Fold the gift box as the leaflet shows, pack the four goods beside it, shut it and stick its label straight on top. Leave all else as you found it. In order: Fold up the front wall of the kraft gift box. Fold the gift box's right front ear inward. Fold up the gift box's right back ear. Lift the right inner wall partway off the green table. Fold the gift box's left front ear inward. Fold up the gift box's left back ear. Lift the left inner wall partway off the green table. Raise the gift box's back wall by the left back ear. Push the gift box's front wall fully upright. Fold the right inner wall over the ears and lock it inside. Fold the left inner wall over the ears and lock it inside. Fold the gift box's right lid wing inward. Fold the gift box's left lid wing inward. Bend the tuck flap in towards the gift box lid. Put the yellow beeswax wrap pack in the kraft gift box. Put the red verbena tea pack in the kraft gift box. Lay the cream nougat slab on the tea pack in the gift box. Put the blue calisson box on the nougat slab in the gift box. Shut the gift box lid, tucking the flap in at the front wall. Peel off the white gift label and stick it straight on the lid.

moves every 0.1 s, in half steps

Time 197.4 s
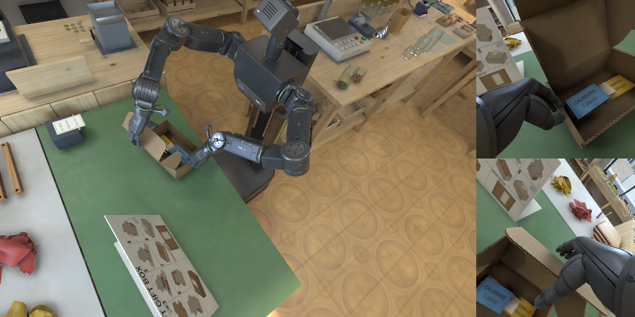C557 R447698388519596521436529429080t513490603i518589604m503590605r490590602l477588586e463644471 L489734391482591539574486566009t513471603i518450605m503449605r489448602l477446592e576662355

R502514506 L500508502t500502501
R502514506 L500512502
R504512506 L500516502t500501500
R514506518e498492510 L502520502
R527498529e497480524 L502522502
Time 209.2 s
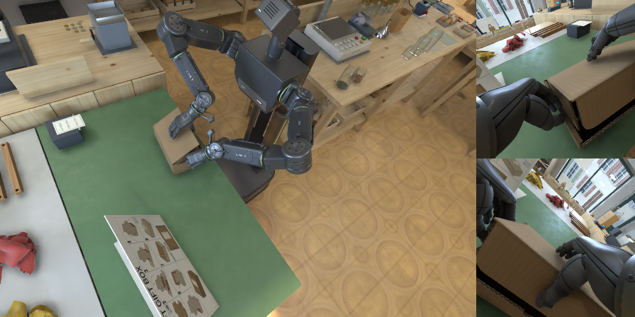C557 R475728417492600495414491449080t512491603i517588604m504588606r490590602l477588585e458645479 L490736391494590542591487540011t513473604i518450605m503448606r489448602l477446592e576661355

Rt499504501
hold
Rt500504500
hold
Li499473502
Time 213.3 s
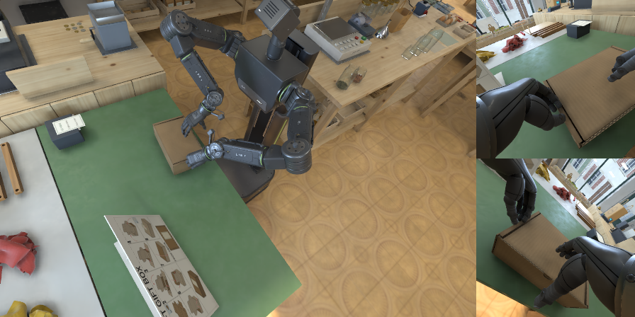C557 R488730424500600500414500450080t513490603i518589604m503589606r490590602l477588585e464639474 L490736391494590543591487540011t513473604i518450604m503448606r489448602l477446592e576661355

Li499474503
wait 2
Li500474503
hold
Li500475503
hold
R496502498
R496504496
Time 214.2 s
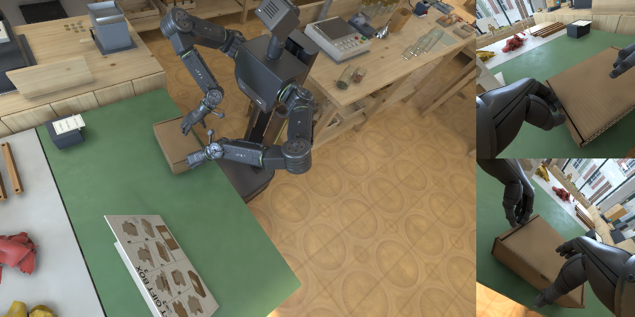C557 R488729424500600500414500449080t513490603i518589604m503590606r490590602l477588585e464638475 L490736391494590543591487540011t513473604i518450604m503448606r489448602l477446592e576661355

R494504494
hold
Li499476503
hold
hold
R488480510 L504496494
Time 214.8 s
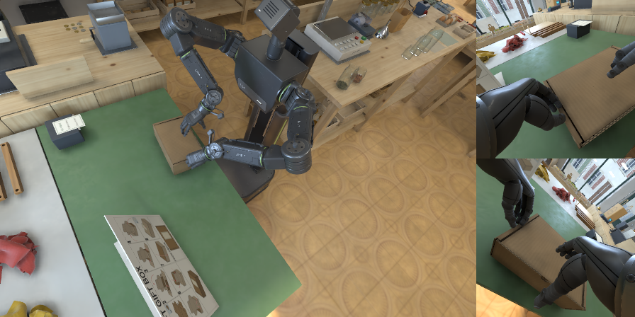C557 R487729424500600500414500449080t513490603i518589604m503590606r490590602l477588585e464638475 L490736391494590543591487540011t513473604i518450604m503448606r489448602l477446592e576661355

R470460519498500502500 L508470490
R436458523496500508500e485468568 L508448484i499477503
R406468524492502514500e480480576 L510438488i499490501e532480497
R384480522490502518500e474494577 L508446496500500500500i501513500
R372488521488502520500e472506577 Li501520498
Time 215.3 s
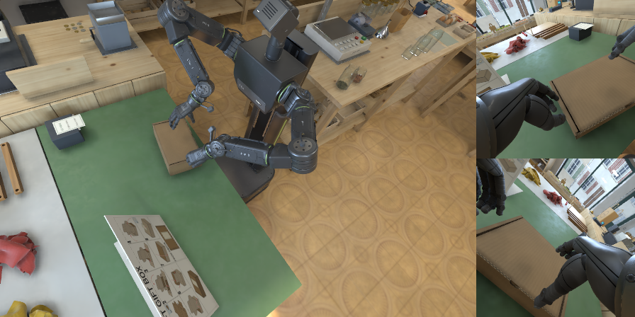C557 R472723427493600496414492450080t513490603i518589604m503590606r490590602l477588585e461634487 L491727389495590542590486541019t513473604i517434608m503448606r489448602l477446592e580657355

R364494517488502522500e464528579 L502486500i501518498
R362498517488502522500e454556589 Li500510498
R360500517489502524500e448582599
R360500519489502524500e452596603
R360500519489504524500e460606599
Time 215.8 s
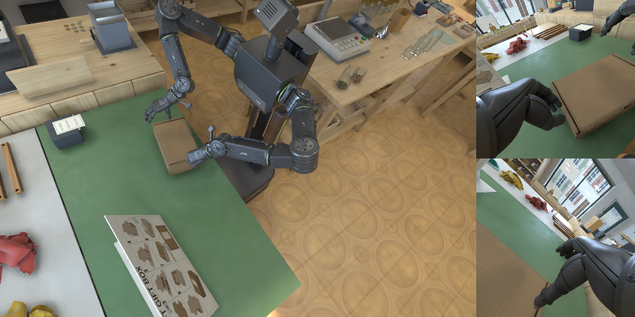C557 R447722429481598489415478452080t513490603i518589604m503590606r490590602l477588585e452644505 L491726388495590543590485541012t513473604i518448606m503448606r489448602l477446592e581657355

R360500519487504524500e472602589
R360500519487504524500e482598580
R358500519487504524500e489584566
R358500519489504524500
R358498519489502524500
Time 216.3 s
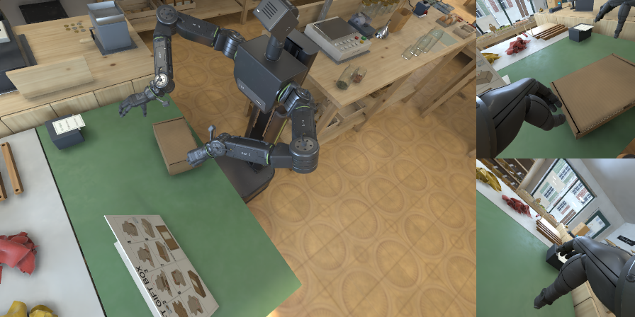C557 R417722432465592481419460456080t513490603i518589604m503590606r490590602l477588585e449661520 L491726388495590543590485541012t513473604i518449606m503448606r489448602l477446592e581657355

R360498519489502524500
R362498517488502522500
R362498517486502522500e496530492
R362498515486502522500e496526484
R366498515486502522500e493532474
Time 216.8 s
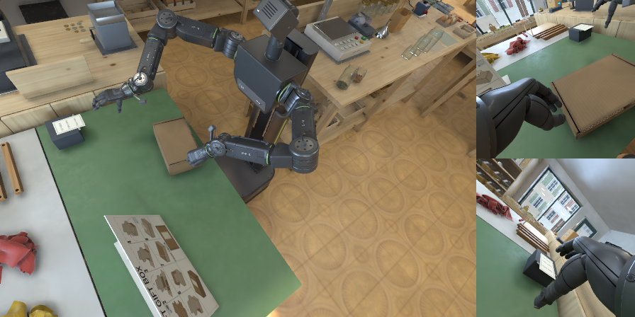C557 R392721434453585476425447461080t513490603i518589604m503590606r490590602l477588585e448666522 L491726388495590543590485541012t513473604i518449606m503448606r489448602l477446592e581657355

R374498515488502522500e493534468
R392498512490502518500
R416498510492502514500
R448500505
R474500503496500506500
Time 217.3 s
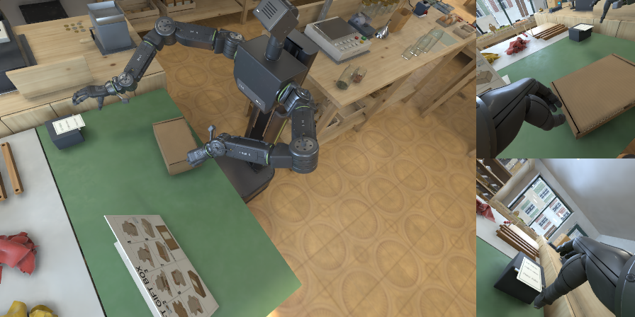C557 R371721436444578471431437465080t513490603i518589604m503590606r490590602l477588585e447672517 L491726388496590543590485541012t513473604i518449606m503448606r489448602l477446592e581657355

hold
hold
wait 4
R504496500
R506494500 L504498500
hold
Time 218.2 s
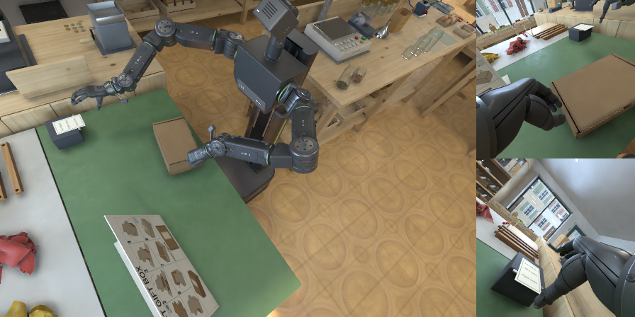C557 R370721436443577471432436465080t513490603i518589604m503590606r490590602l477588585e447673517 L491726388496590543590485541012t513473604i518449606m503448606r489448602l477446592e581657355

R506494502
L502500500
L502500500
R502498500
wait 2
Ri499500500m500494500r500498500
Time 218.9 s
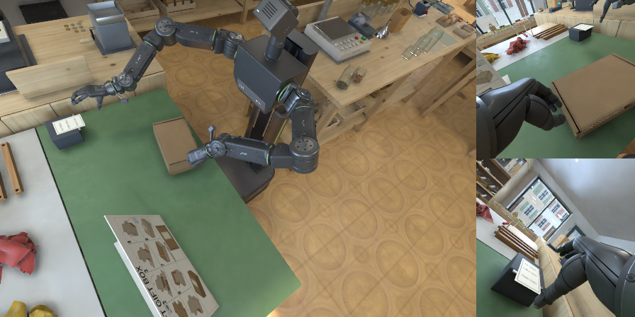C557 R370720436443577471432436465080t513490603i518589604m503590606r490590602l477588585e447672517 L491726388496590543590485541012t513473604i518449606m503448606r489448602l477446592e581657355

Ri498500500m500474496r500483501l500493504
Ri496500500m501454479r500456489l503469505
Ri496500500m501455465r501446464l506448489
Rm501472462r502462455l505453467
Rm500490479r502485464l505474461
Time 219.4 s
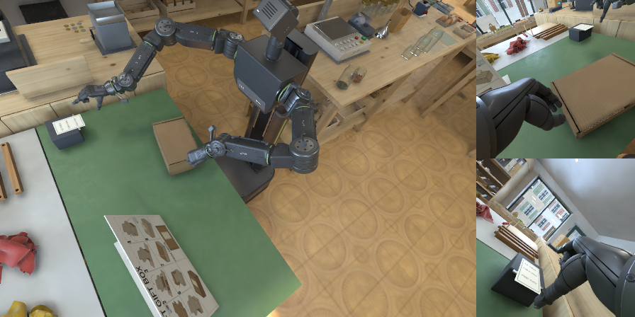C557 R370720436443577471432436465061t513490603i514589604m504539574r491535572l481538578e447672517 L491726388496590543590485541012t513473604i518449606m503448606r489448602l477446592e581657355

Rm501498490l502494475
Rm501500496l500500491
Rl500500498
Rm500500498r500501499l500500498
hold
Rt500506501i500494501l500501498
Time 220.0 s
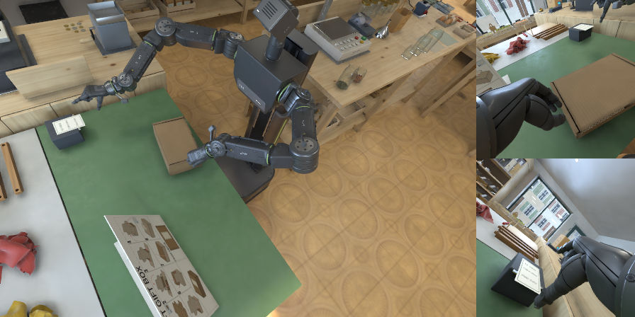C557 R370720436443577471432436465060t513490603i513589604m505537563r492534556l482532551e447672517 L491726388496590543590485541012t513473604i518449606m503448606r489448602l477446592e581657355

R502512500498500506500t500511501i500488501
R502528500494500512500t500515501i500484501
R502550500490500520500t500513500i500486500
R500566500487500526500t500512500i500487500e503570472
R500574498485500530500t500513500i500487500e507578462
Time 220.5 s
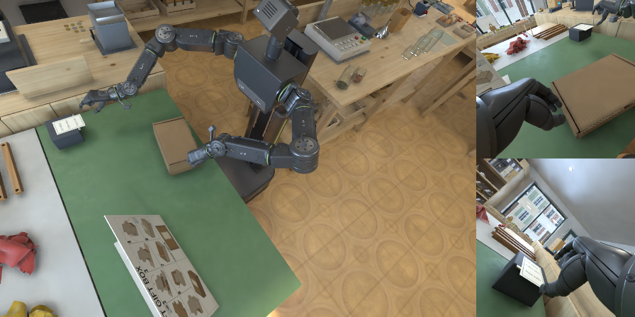C557 R369728436435569467439427469031t513508604i513568605m505537563r492534556l482533551e448679516 L491726388495590543590485541012t513473604i518449606m503448606r489448602l477446592e581657355

R500576496485500532500i500492500e511580452
R494566492487500526500t500508499i500494499m500500499r500500499l500500499
R486550486488500520500t500498500i499500500m500500499r500499500
R476532485492500514500t500501500i500497500m500500501
R472516483t500503501m500500501
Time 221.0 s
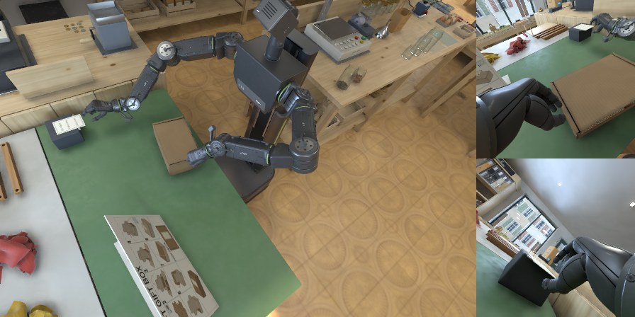C557 R366739434426555462451417475021t513515604i513561605m505536562r492533555l482533550e450692506 L491726388496590543590485541012t513473604i518449606m503448606r489448602l477446592e581657355

R468508483i500497500
R468502483t500505499i500496499r500501500
R476500487500500500500t501517496i502483496m500500498r500501498l500500499
Rt500501500i500500501m500500499r500501500l500500501
R496496498i499504501l500500501
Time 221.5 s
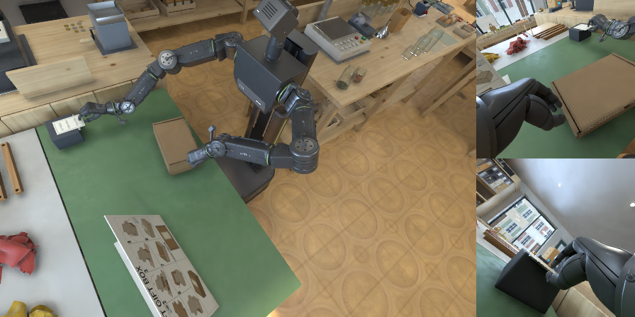C557 R360739431425554462451416475005t513526603i514552604m505536561r492534555l482533550e452697497 L491727388496590543590485541012t513473604i518449606m503448606r489448602l477446592e581657355

Rm500500501r500500501
hold
hold
Rt500504500i500499500
Rt500507500i500496500
hold
